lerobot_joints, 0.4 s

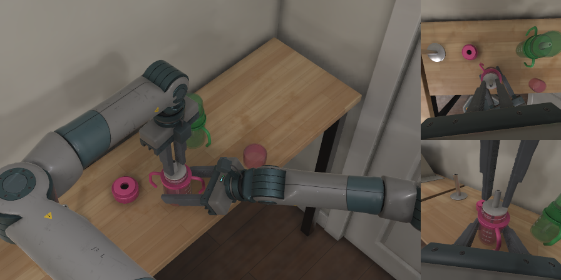R joints 55 1 -81 81 -149 33 27, 638 309 40, 41 77 -49, 88 -47 0, 64. L joints 91 47 -96 96 -90 85 92, 633 301 136, 0 0 -100, 68 -73 0, 28. Torso joints 708. Base. Camera -73 294 1141, 60 -6 -80, -12 -99 -2
{"right_j1.pos": 54.7, "right_j2.pos": 0.9, "right_j3.pos": -81.0, "right_j4.pos": 80.5, "right_j5.pos": -149.4, "right_j6.pos": 33.1, "right_j7.pos": 26.5, "right_grip.pos": 50, "left_j1.pos": 91.1, "left_j2.pos": 47.2, "left_j3.pos": -95.6, "left_j4.pos": 96.4, "left_j5.pos": -89.9, "left_j6.pos": 85.2, "left_j7.pos": 92.4, "left_grip.pos": 22, "t1.pos": 707.8, "forward.pos": 0.0, "left.pos": 0.0, "turn_left.pos": 0.0}

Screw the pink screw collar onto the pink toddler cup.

{"right_j1.pos": 54.8, "right_j2.pos": 0.8, "right_j3.pos": -81.1, "right_j4.pos": 80.3, "right_j5.pos": -149.1, "right_j6.pos": 33.1, "right_j7.pos": 26.5, "right_grip.pos": 39, "left_j1.pos": 91.9, "left_j2.pos": 50.8, "left_j3.pos": -94.9, "left_j4.pos": 91.5, "left_j5.pos": -88.9, "left_j6.pos": 86.5, "left_j7.pos": 94.4, "left_grip.pos": 75, "t1.pos": 707.2, "forward.pos": 0.0, "left.pos": 0.0, "turn_left.pos": 0.0}
